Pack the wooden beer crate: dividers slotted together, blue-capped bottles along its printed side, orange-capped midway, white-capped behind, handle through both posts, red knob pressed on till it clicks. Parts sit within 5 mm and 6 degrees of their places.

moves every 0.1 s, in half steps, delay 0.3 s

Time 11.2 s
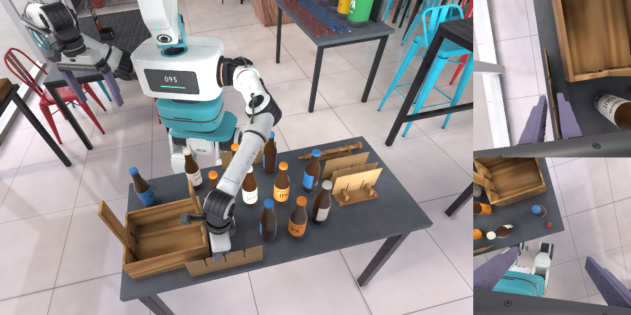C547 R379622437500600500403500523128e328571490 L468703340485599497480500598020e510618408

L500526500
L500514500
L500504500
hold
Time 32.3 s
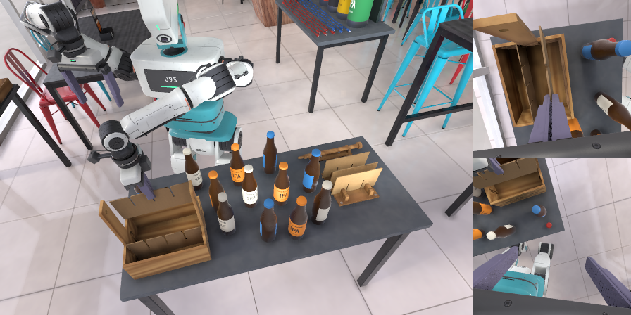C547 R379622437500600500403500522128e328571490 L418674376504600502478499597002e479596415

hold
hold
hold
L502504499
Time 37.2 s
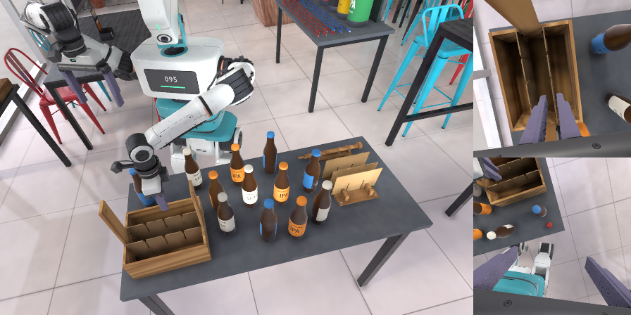C547 R379622437500600500403500522128e328571490 L427681375498600499478500598018e490598412

L561414514501500502500e559466528
L573428516501500502500e570474532
L584452520500500504500e585486535
L597480523500500504500e595500537
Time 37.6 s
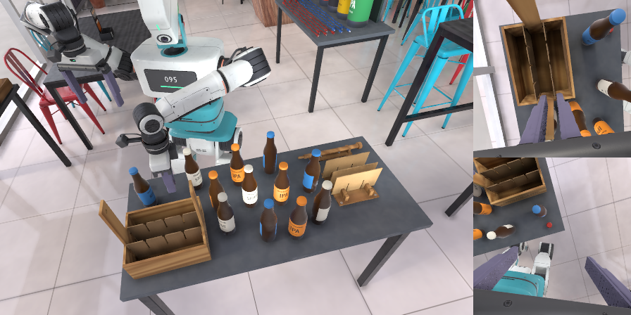C547 R379622437500600500403500522128e328571490 L438660378496600499478500598018e503588418

L604504523502500504500
L602518524502500504500
L601524523499500503500
L602524524499500503500
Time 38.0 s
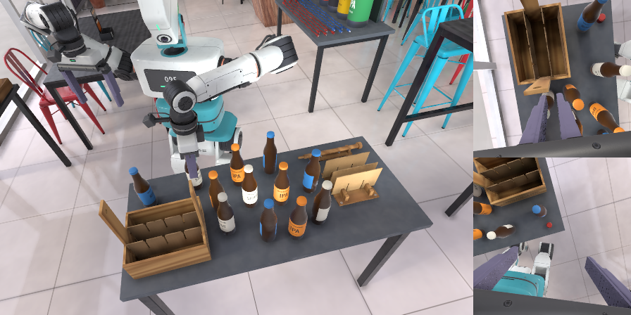C547 R379622437500600500403500522128e328571490 L458652382493600498478500598018e522585425

L602526524500502504500
L601526523500502504500e582570550
L602526524501500502500
L602526524501500502500
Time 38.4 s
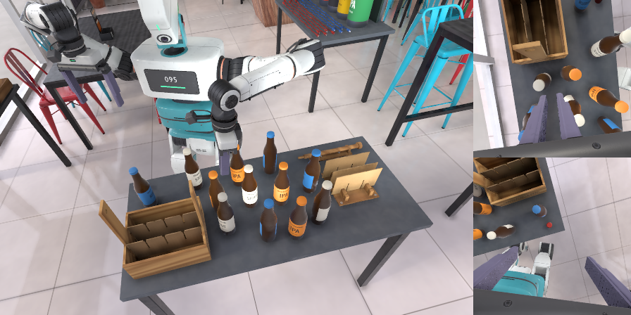C547 R379622437500600500403500522128e328571490 L480657388489599497479500598018e544593435

L601526523500500504500
L601526523
L601524523499500503500
L602524524499500503500
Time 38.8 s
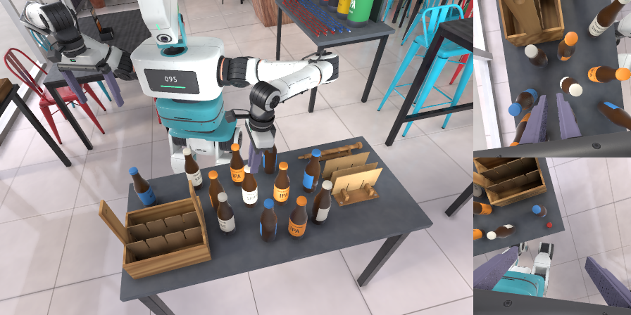C547 R379622437500600500403500522128e328571490 L503663393485599497479500598018e560609448

L604526523501500502500
L603526522501500502500
L601528523500500504500
L601532523e505534549
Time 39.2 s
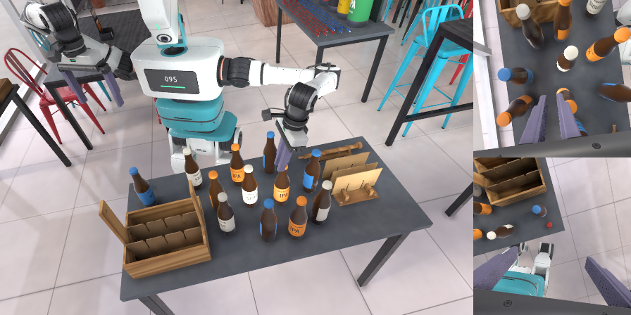C547 R379622437500600500403500522128e328571490 L525668398481598496479500598018e569627462

L601534523501500502500e504518547
L603534522499500503500e504502543
L603532522499500503500e504490538
L601532523499500503500e503488528
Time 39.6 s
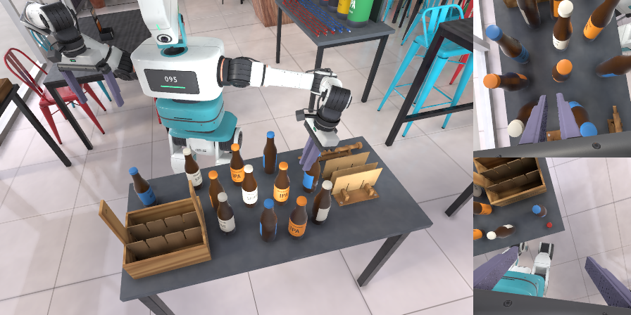C547 R379622437500600500403500522128e328571490 L547675403478597496479500598018e570639473

L600534521499500503500e501494515
L600534521499500503500e500498504
L600534521e501496493
L600534521498500501500e502494481
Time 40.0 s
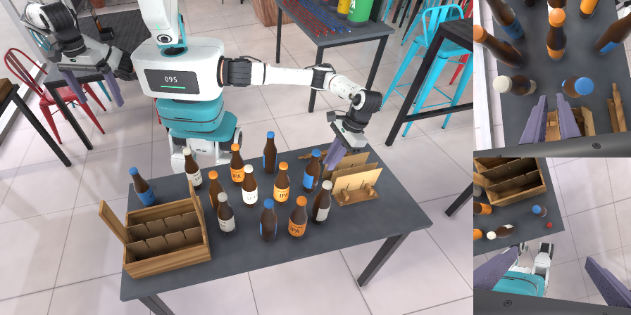C547 R379622437500600500403500522128e328571490 L569683408474596495480499598018e571638481

L593534520499500503500
L580532516
L556530509500500500500
L530532502
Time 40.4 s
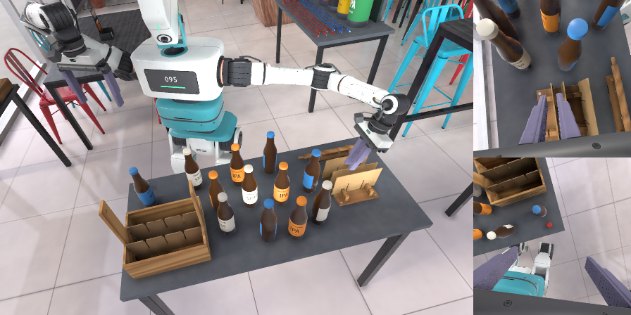C547 R379622437500600500403500522128e328571490 L591690413470595494480499598018e571638480

L511526499
hold
L501502497499500498500
hold
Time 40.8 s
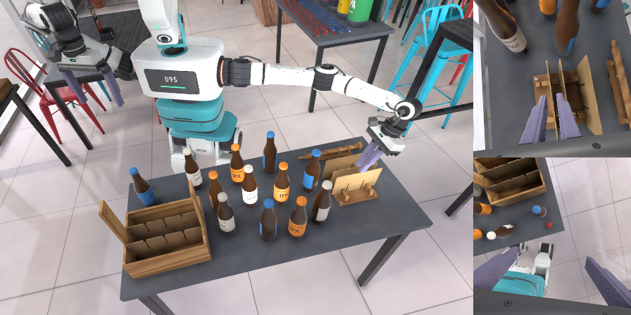C547 R379622437500600500403500522128e328571490 L601697415469595495480499598018e571635474

hold
L500516500
L500530500
L500536500
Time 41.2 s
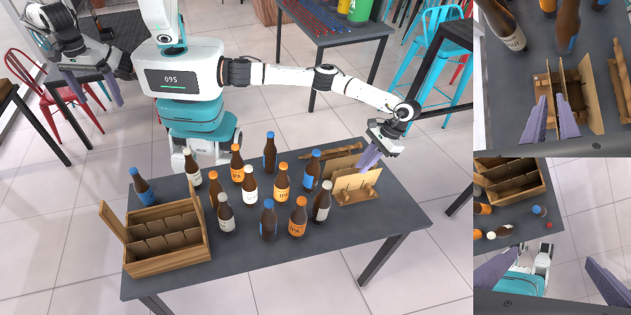C547 R379622437500600500403500522128e328571490 L601698415470595494480500598018e571635475

L501536497
L502532499
L500526500
L500514500
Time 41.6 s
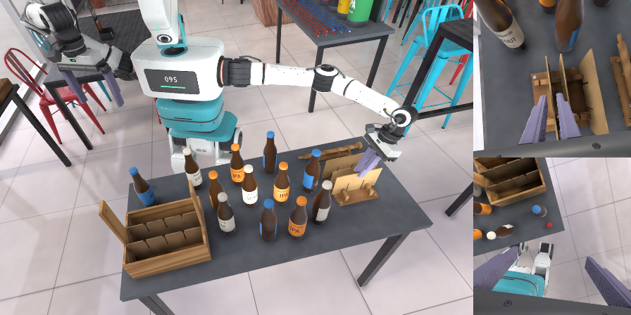C547 R379622437500600500403500522128e328571490 L601704415470595494480499598018e571635474

L500504500
hold
hold
L500500500499500498482
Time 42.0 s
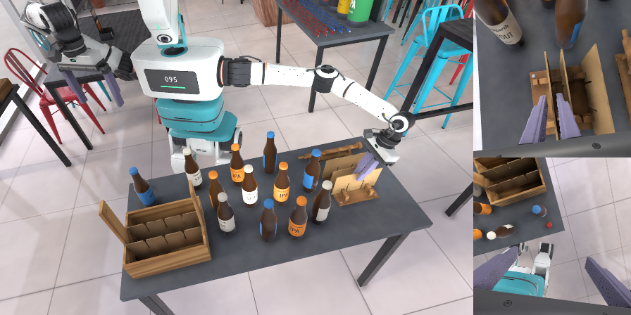C547 R379622437500600500403500522128e328571490 L601709415470595494480500598018e571635473

hold
hold
hold
hold
hold
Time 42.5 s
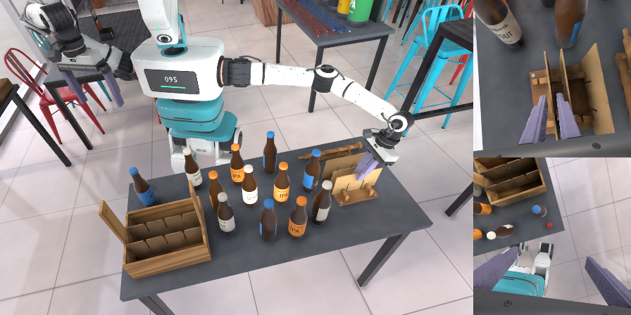C547 R379622437500600500403500522128e328571490 L601709415470595494480500598018e571635474

L500484500
L499458498
L495436485499498498500
L485424461498494496500e498498492
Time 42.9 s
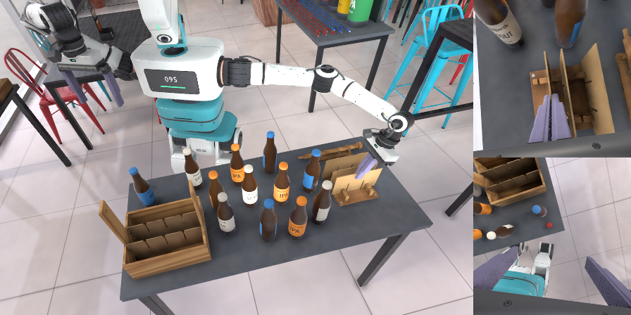C547 R379622437500600500403500522128e328571490 L601709415470595494480500598002e571635474

L475418434494490492500
L471424430494488492500
L468432424494488492500
L465438419493486490500
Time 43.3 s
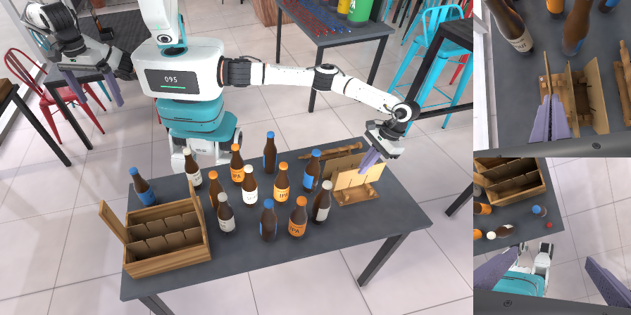C547 R379622437500600500403500522128e328571490 L599694409473596492477501597002e571634474

L458448414491484491500
L455458411489484492500
L451466408487484493500
L448470407486482494500
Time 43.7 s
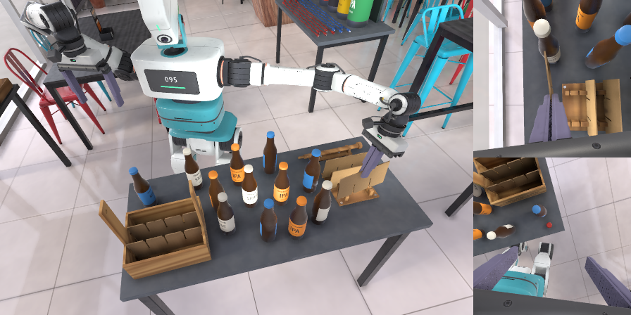C547 R379622437500600500403500522128e328571490 L591679392481597485467508594002e570631468

L445472409484480495500
L441472411485480497500
L437472415484482499500
L433472417483482502500e485478470
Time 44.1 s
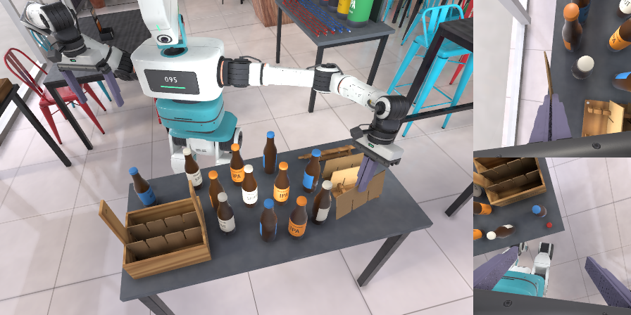C547 R379622437500600500403500522128e328571490 L580672372489596474456519588002e568627461

L431470421483480502500
L428466424484478504500
L423470429485480505500
L419468433484480508500
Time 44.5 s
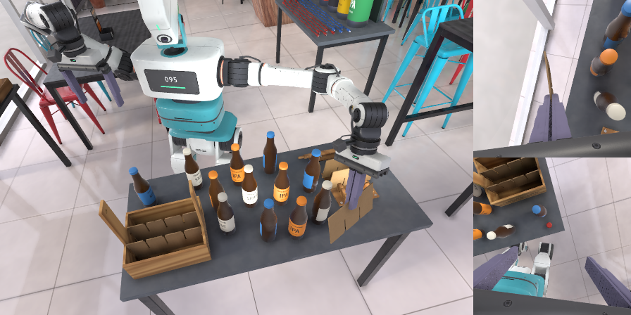C547 R379622437500600500403500522128e328571490 L566666354494592462444528577002e565623453

L416466440485478510500
L412464446487478514500
L408464452489480514500e472474467
L406466460492480515500
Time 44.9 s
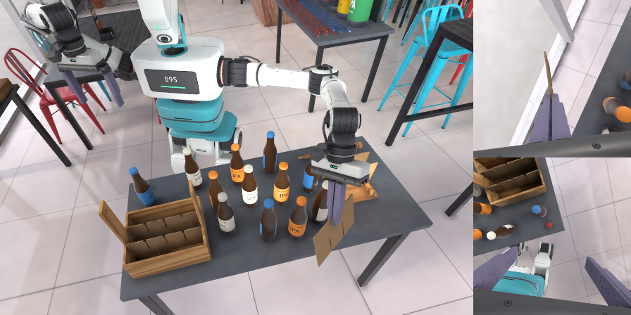C547 R379622437500600500403500522128e328571490 L548659338497587451431533564002e561619445

L403464468494478514500
L401466477497478515500
L400466484497478517500
L399468491500480518500
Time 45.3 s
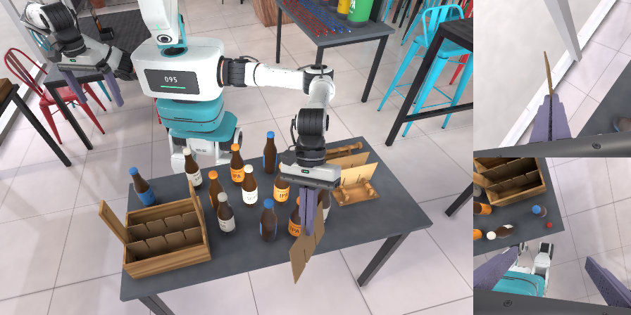C547 R379622437500600500403500522128e328571490 L528651329496583445418529549002e554614437

L398468498502480517500
L397468505504480516500
L397470514505480515500e448464473
L398472520508480516500
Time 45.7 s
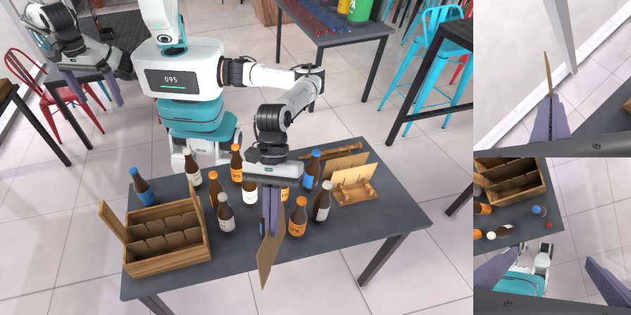C547 R379622437500600500403500522128e328571490 L506644326495582444408518535002e545609428

L401472526511480512500
L402472532513480512500
L402474536512480510500
L404476540511482508500
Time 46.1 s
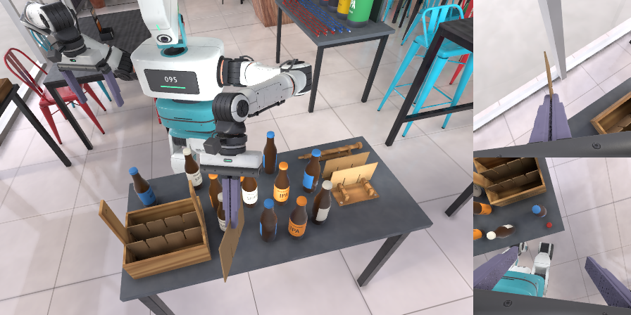C547 R379622437500600500403500522128e328571490 L483637329494585447402506520002e534602422

L405486544513482507500
L407504547512482505500
L414530546511484504500
L424556545510486502500
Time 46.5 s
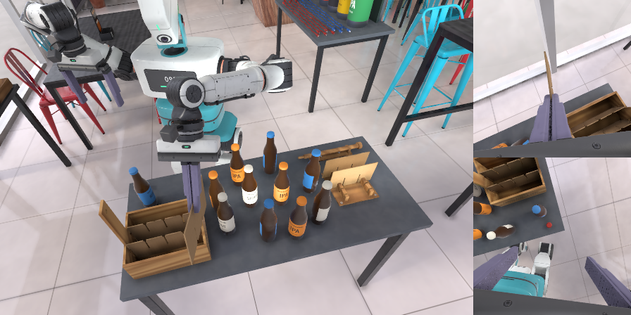C547 R379622437500600500403500522128e328571490 L462632338496589454400498506002e519595418

L434574542510488502500
L441582539509488500500e464514487
L443582538509490500500
L444582540506490499500
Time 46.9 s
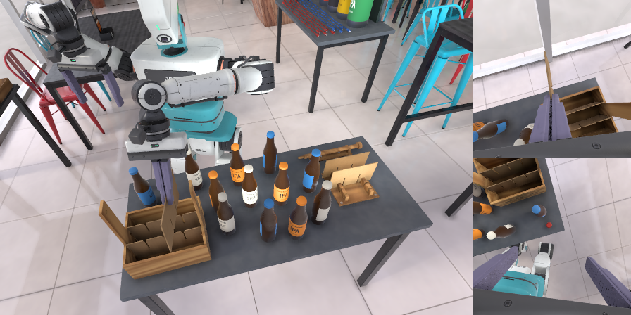C547 R379622437500600500403500522128e328571490 L444640348499592461400496493002e507594415

L445582542506490499500
L445580542506490499500
L452576538505490497500
L464568530504494498500
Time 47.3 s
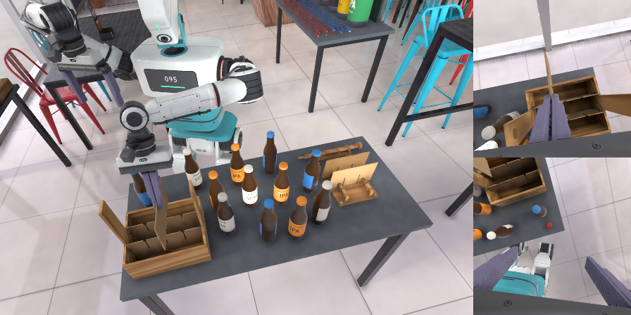C547 R379622437500600500403500522128e328571490 L431659357503594466401498485002e498598412

L478554518502496499500
L492542506
L498528501
L500512500
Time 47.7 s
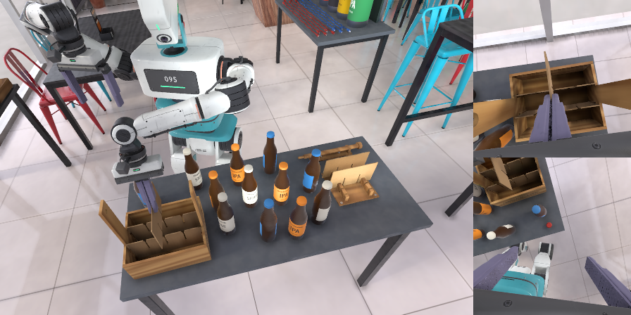C547 R379622437500600500403500522128e328571490 L422674364507595470402500479002e489604410

hold
hold
L500502500
L500506500
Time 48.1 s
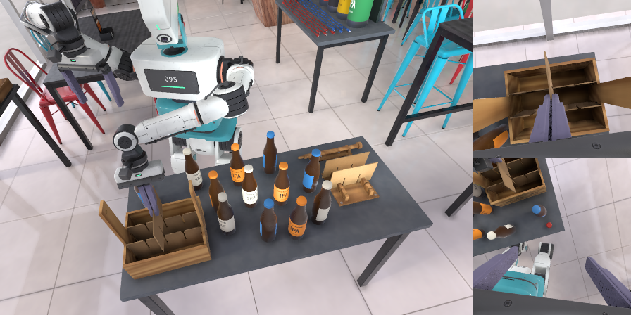C547 R379622437500600500403500522128e328571490 L421679364507595470402500478002e487607409

L500512500
L500518500
L501522502
L501522502
L500512500
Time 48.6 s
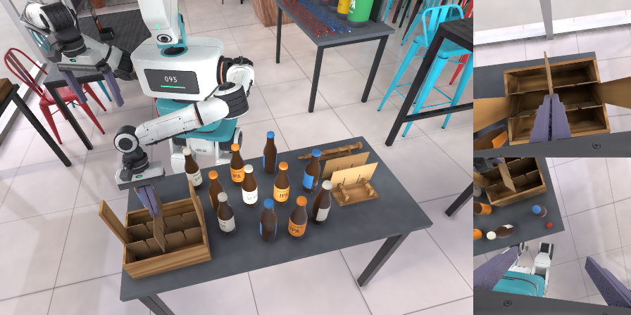C547 R379622437500600500403500522128e328571490 L421681364507595470402500478002e487608409

L500510500
hold
hold
L500492500
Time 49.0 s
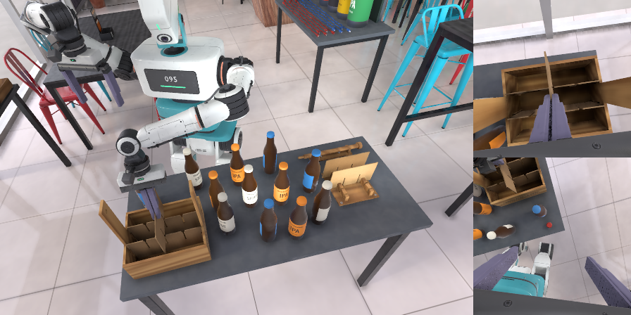C547 R379622437500600500403500522128e328571490 L421684364506595471402500478002e488609408

L500478500
L499476498
L500490500
L500506500
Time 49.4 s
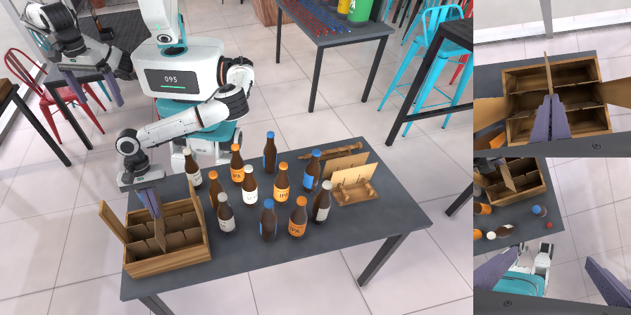C547 R379622437500600500403500522128e328571490 L421683364507595470402500478002e488609408

L500516500
L500520500
L500518500
L502512499
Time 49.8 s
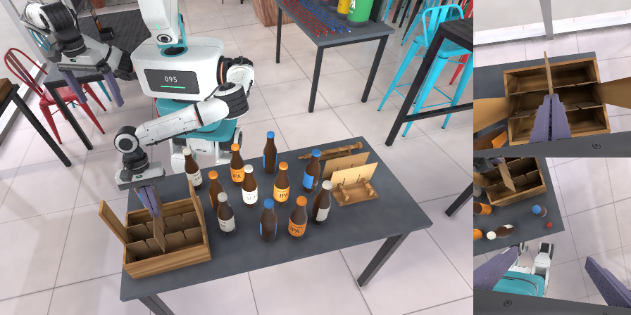C547 R379622437500600500403500522128e328571490 L421682364507595470402500478002e487608408

hold
hold
hold
L500524500
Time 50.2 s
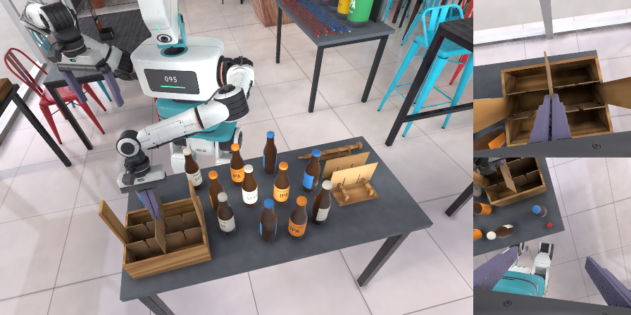C547 R379622437500600500403500522128e328571490 L421685364507595470402500478002e487610408

L500548500
L498560501
L498560501
L500560500500500500500
L501560502e492524497
